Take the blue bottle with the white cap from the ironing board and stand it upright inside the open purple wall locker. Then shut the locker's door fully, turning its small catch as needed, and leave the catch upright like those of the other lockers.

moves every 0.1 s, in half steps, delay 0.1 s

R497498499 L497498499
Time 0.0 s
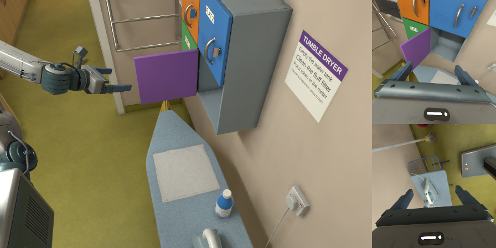C547 R500692239520595525403522495110e427615164 L444640435565546560568500427110e324600430

L515504505499504498500
L541516515499510494500
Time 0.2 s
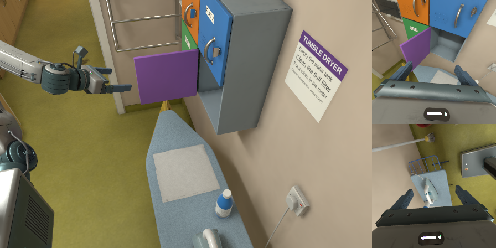C547 R500692239520595525403522495110e427615164 L444640435565546560568500427110e324600430

L575532521498518489500
L599550528498526485500
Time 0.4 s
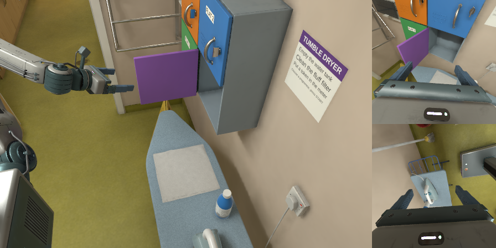C547 R500692239520595525403522495110e427615164 L448642435568545558566499425110e326601433

L609568524499530482500
L609580515501532478500
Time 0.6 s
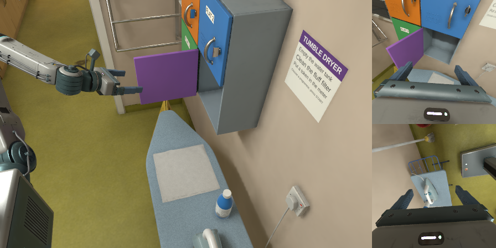C547 R500692239520595525403522495110e427615164 L457646438574543553560496420110e332605440

L597590504504532475500
L585596490508532470500
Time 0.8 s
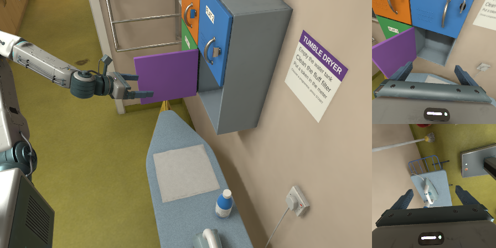C547 R500692239520595524403522495110e427615164 L466653440580538546552493415110e339614449

L569600479509532467500
L555602470509532464500
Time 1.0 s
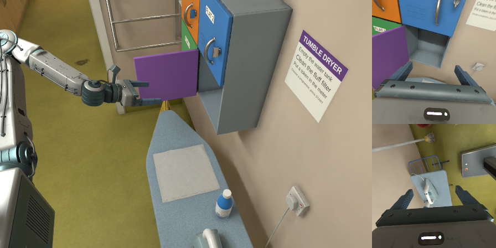C547 R500692239520595524403522495110e427615164 L474661439587530539543491410110e345624456

L538602466508532465500
L521596465506532466500
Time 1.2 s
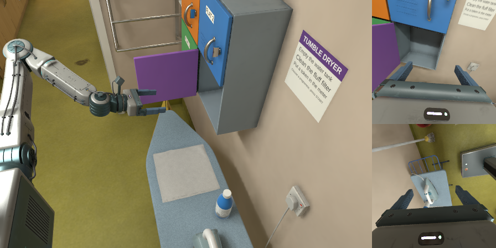C547 R500692239520595525403522495110e427616164 L478670436593520532534489407110e350636462

L508594463507534468500e487660521
L495594464506534471500e466684506
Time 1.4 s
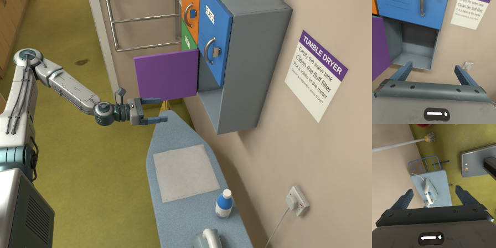C547 R500692239520595525403522495110e427616164 L480678434597511523525488404110e351647465

L489602465508536474500e449696484
L487612470509538481500e438716462
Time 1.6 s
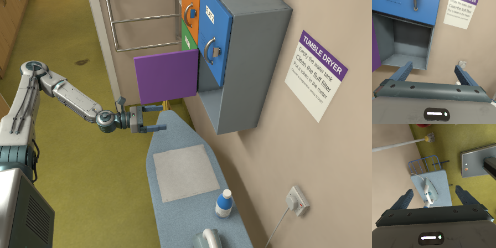C547 R500692239520595525403522495110e427615164 L480686431599503514514488402110e349661466

L493624472511542487500
L505630474511544496500
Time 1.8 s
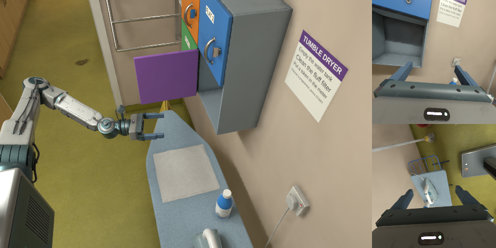C547 R500692239520595525403522495110e427616164 L480695428600496503503490401110e344679464

L522628471510546501500
L544620460507548505500
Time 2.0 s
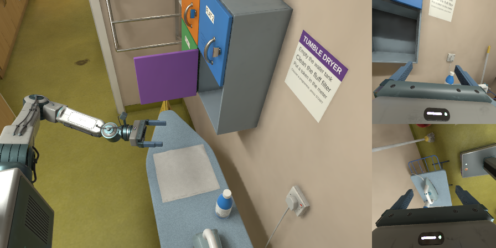C547 R500692239520595525403522495110e427615164 L480706427599495491491493401110e339698458

L561608450506548506500
L578598438505544509500
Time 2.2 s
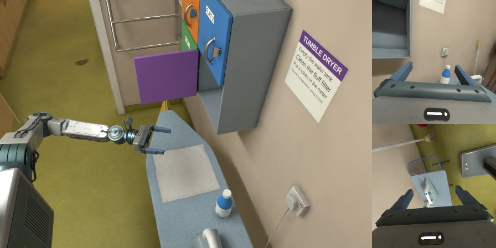C547 R500692239520595524403522495110e427615164 L484716424597496477477495403110e339717449

L587588431506538510500
L592578423509530511500
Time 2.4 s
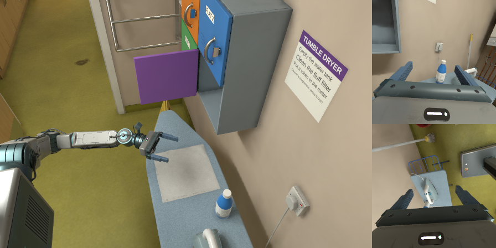C547 R500692239520595524403522495110e427615164 L490724419594498466466496406110e347734438

L594572422510522513500
L594568422512514516500
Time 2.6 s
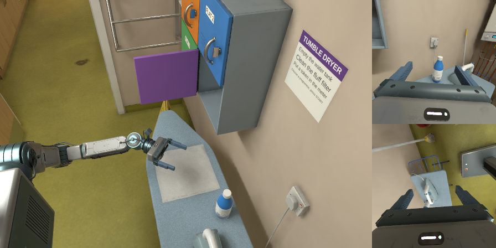C547 R500692239520595524403522495110e427615164 L498731413591502458458497409110e357745428

L594568422514508520500
L594566422515504521500
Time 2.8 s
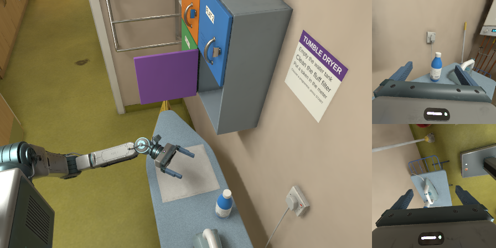C547 R500692239520595524403522495110e427615164 L506737406589507455455498411110e368753418

L588564425516502523500
L578552431515502521500
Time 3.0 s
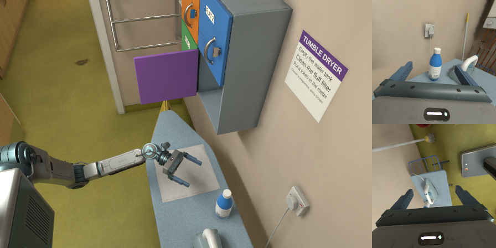C547 R500692239520595524403522495110e427615164 L514742400588514454454499411110e378758409

L560538444513502518500
L535520465507500512500
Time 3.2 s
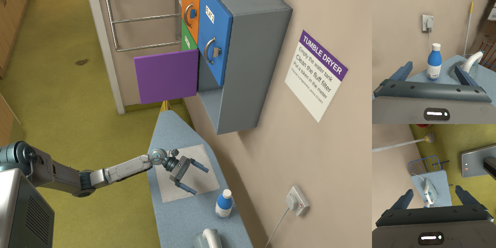C547 R500692239520595525403522495110e427615164 L521747394586521454453500412110e387760400

hold
hold
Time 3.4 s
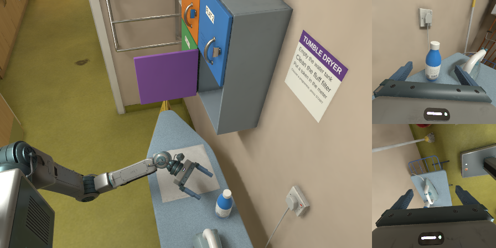C547 R501692239520595525403522495110e427615164 L524749391585525455453500412110e392760395

hold
hold
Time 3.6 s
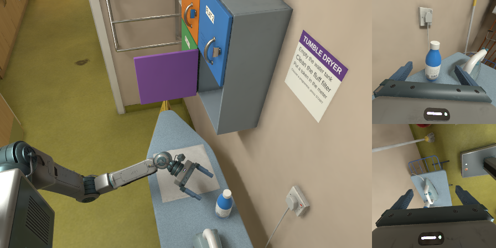C547 R500692239520595525403522495110e427616164 L524749391585526455453500412110e393760395

hold
hold
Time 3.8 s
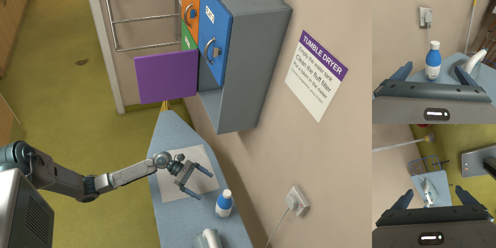C547 R500692239520595525403522495110e427616164 L524749391585526455453500412110e393760395

hold
L497496502
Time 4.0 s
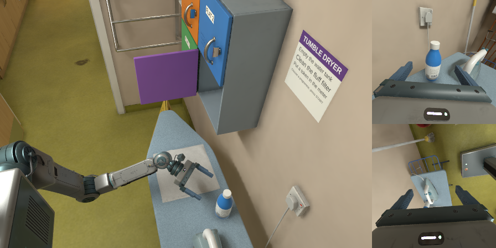C547 R500692239520595525403522495110e427616164 L524749391585526455453500412110e393760395

hold
hold
L497496502
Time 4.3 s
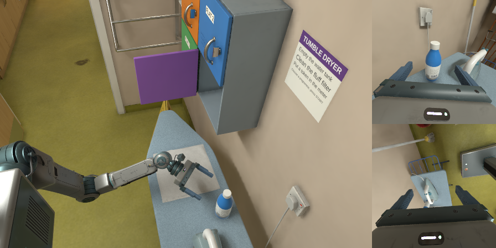C547 R500692239520595525403522495110e427616164 L524749391585526455453500412110e393760395

hold
hold
L516512491
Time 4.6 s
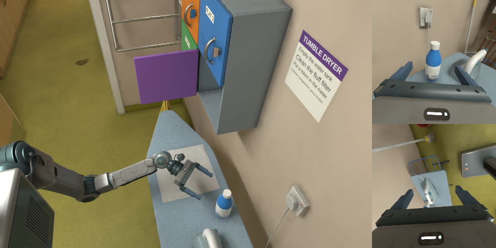C547 R500692239520595525403522495110e427616164 L524749391585526455453500412110e393760395

L536528482
L561550466
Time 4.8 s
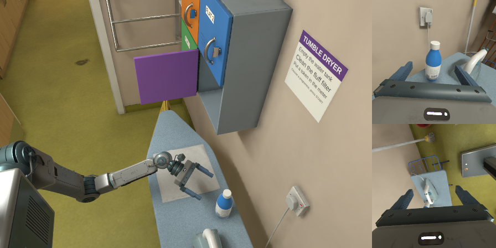C547 R500692239520595525403522495110e427616164 L525750390585526455453500412110e393760395

L580564458
L592574451
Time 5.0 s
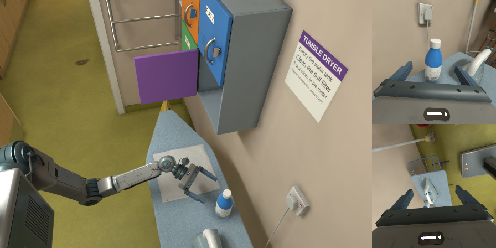C547 R500692239520595525403522495110e427616164 L530754388585526455453500412110e397760391

L593574448
L584560453
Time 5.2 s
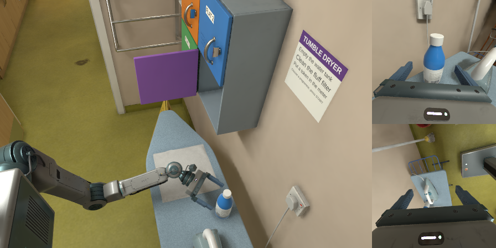C547 R500692239520595525403522495110e427615164 L538760384585526455453500412110e403760386

L570542461500500500460
L546520475500500500460
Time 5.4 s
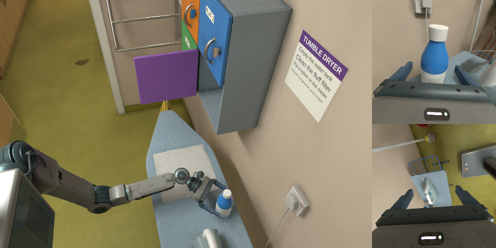C547 R501692239520595525403522495110e427616164 L546766379585526455453500412110e410758381

L522508487500500500460
hold
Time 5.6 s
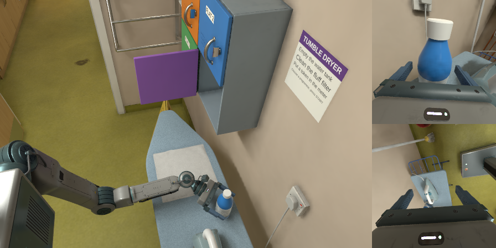C547 R500692239520595525403522495110e427616164 L550768377585526454453500412110e415756379

L500498500
L498498501500500500461
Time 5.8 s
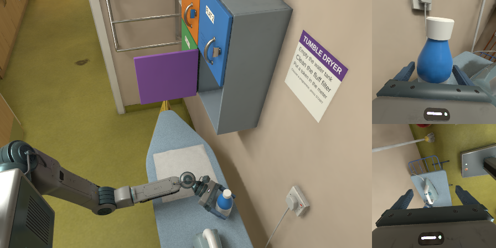C547 R500692239520595525403522495110e427616164 L550768377585526455453500412087e416756379

hold
hold
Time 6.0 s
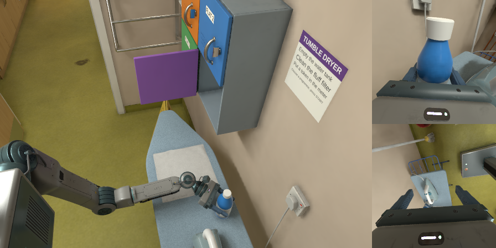C547 R500692239520595525403522495110e427616164 L550768377585526455453500412070e416755379

hold
L497496502
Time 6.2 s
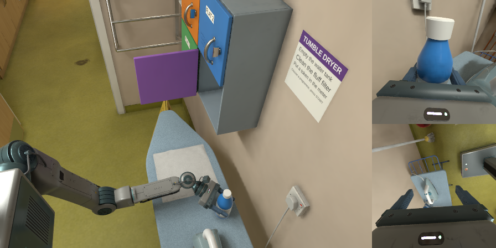C547 R500692239520595525403522495110e427616164 L551768377585526455453500412067e416755379

hold
hold
L497496502500500500493
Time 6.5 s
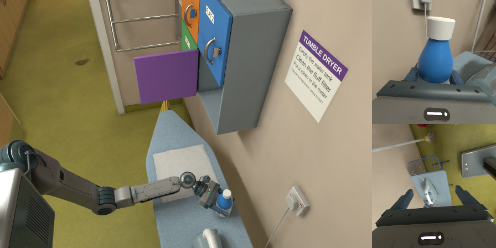C547 R500692239520595525403522495110e427616164 L551768377585526455453500412065e416755379

L497492502502500499504
L493472508502498499500
L488444516502494499500
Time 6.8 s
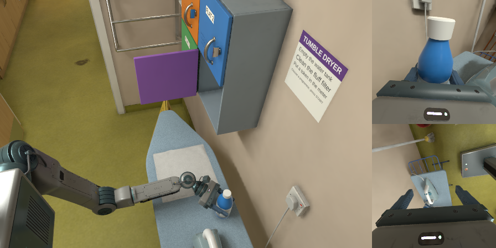C547 R500692239520595525403522495110e427616164 L550768377585526455453500412065e416755379

L480410533500488500500
L469388546499484498500
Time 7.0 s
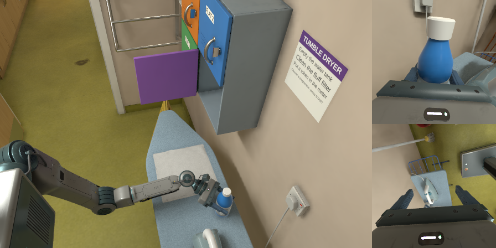C547 R501692239520595525403522495110e427616164 L550764378586526456455500411065e415756379

L457386565499482498500
L447394580499480498500
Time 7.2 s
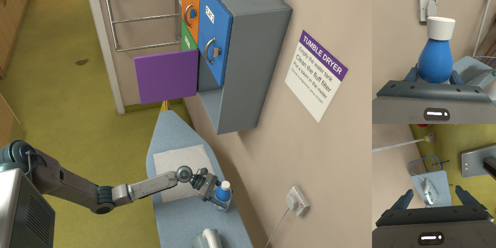C547 R501692239520595525403522495110e427616164 L548755382588526460459500409065e413756380

L439408594499478498500
L435418603499478498500
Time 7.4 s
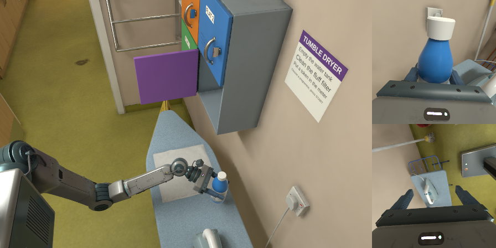C547 R500692239520595525403522495110e427616164 L543747389590526465464500407065e410757384

L433426607499478498500
L431428608500478500500
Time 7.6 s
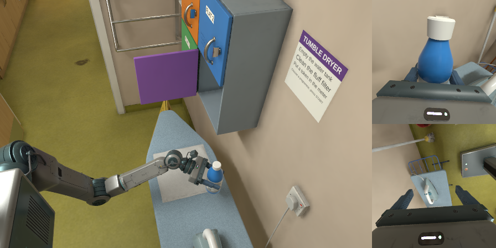C547 R500692239520595525403522495110e427616164 L538741397592526471470500405065e406758390

L431428608502478499500
L429428609502478499500
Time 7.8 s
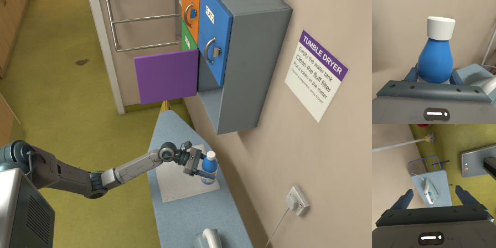C547 R500692239520595525403522495110e427616164 L533735406594526477476499403065e401757397

L429428609502478499500
L429428609499478498500
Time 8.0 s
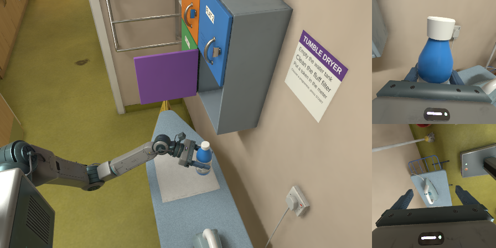C547 R500692239520595525403522495110e427616164 L527730415595526483482500402065e396755406

L428428607500478500500
L428428607499478498500
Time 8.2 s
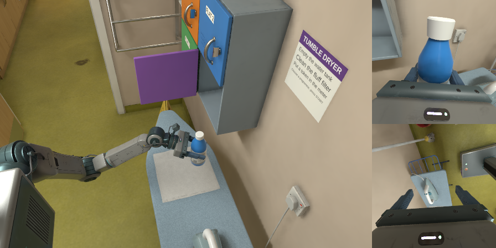C547 R500692239520595525403522495110e427616164 L522724424596526489488500401065e391752415

L430428606502478499500
L430430606502478499500
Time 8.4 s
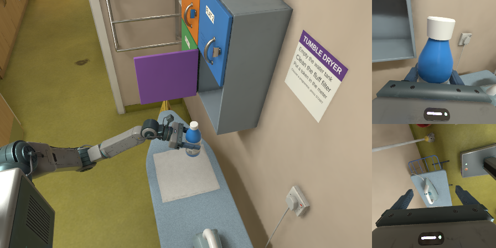C547 R500692239520595525403522495110e427616164 L516719433596526495495500400065e384747425

L431428608502478499500
L435428610500478500500
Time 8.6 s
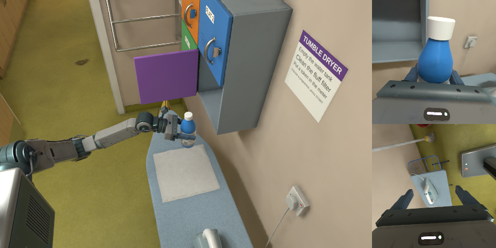C547 R500692239520595525403522495110e427616164 L510713442597526501501500400065e378741434

L452430616500476500500
L473434620500476500500
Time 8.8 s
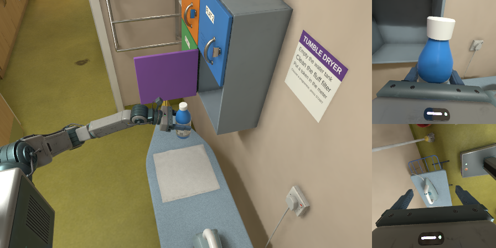C547 R500692239520595525403522495110e427616164 L505708451596526507507500400065e370732444

L506444622500476500500
L534454617500478500500
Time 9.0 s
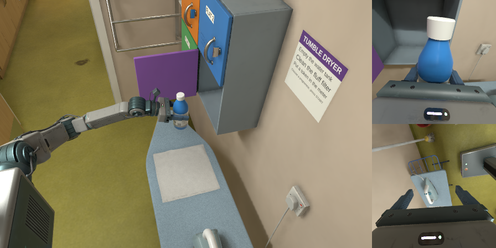C547 R500692239520595525403522495110e427616164 L503703461596526513514500401065e367723450

L551466600500482500500
L553476575502488499500
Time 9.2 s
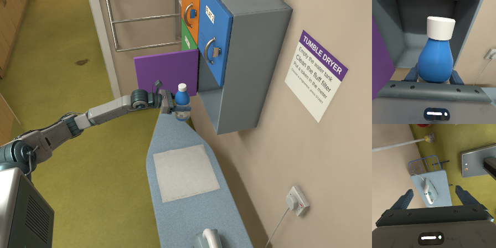C547 R500692239520595524403522495110e427616164 L506700471595526519520500402065e370721451

L535486544
L516490519502496499500
